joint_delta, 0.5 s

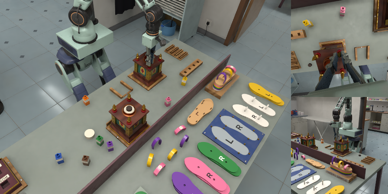R joints -33 19 -18 114 8 47 3, 436 134 965, 0 1 -100, 13 -99 -1, 15. Torso joints 355. Base. Camera 1031 -617 1746, -41 52 -75, 73 68 6

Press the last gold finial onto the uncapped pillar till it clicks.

R508526507505511472491485
